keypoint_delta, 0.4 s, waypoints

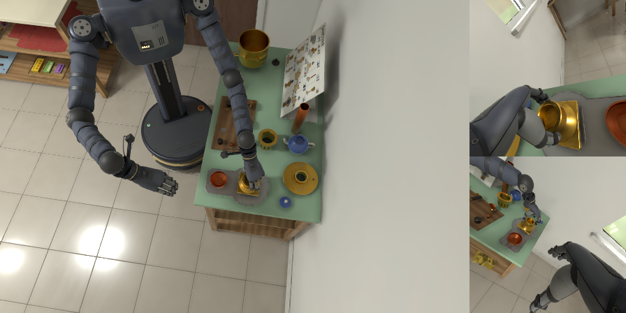R -262 1031 345, 0 100 0, 99 0 -15, 96, tips 15 -12 123, 21 106 124, 4 106 125, -13 107 122, -28 104 102. L 83 1232 427, 0 100 0, -36 0 93, 61, tips 15 -9 125, 23 -84 125, 6 -85 125, -10 -43 56, -22 -42 51. Base. Camera 1313, 1 92 40, 100 -1 0

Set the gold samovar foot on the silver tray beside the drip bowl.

R499499501 L499512500505500486496500513t501479497i499510499m500511498r500501500l501500501 B500500500
